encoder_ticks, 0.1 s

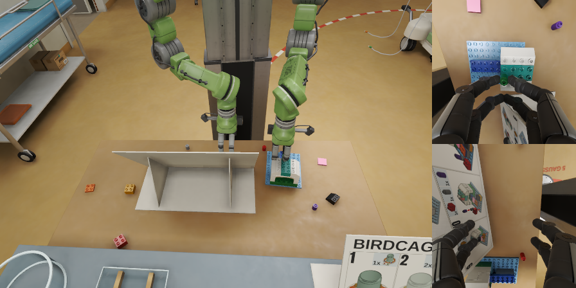R joints -42 -39 30 104 141 117 10, 240 -56 93, 0 0 -100, -99 14 0, 100, tips 19 -58 147, 18 58 146, -18 58 147, -18 -58 146. L joints -18 -39 43 92 139 119 -33, 321 119 108, 0 0 -100, 98 -19 0, 10, tips 19 13 146, 18 -13 146, -18 -5 145, -18 6 145. Torso joints 809. Base. Camera 904 -57 802, -68 -5 -73, 1 100 -7
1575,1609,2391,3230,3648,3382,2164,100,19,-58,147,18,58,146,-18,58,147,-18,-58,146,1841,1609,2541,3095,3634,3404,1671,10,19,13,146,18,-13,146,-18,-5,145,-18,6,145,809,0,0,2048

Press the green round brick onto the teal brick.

1575,1609,2391,3230,3648,3382,2164,100,19,-58,147,18,58,146,-18,57,147,-18,-58,146,1843,1611,2541,3092,3634,3405,1669,0,19,0,140,18,6,137,-18,11,137,-18,-10,137,809,0,0,2048
